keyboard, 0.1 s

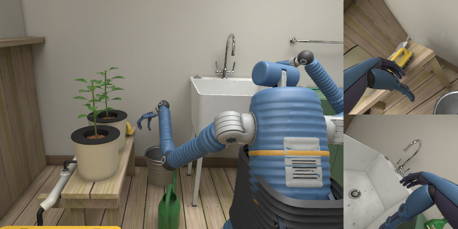R 685 296 1654, -21 92 34, -47 -40 79, 116, tips 15 -27 139, 23 111 142, 6 111 142, -11 112 137. L -176 741 1813, -18 98 6, 98 17 4, 54, tips 15 -7 144, 23 -75 142, 6 -76 142, -11 -77 137. Camera 1244, 1 33 95, 100 -3 0

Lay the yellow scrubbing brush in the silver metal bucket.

L> a12 r18 s8 e1
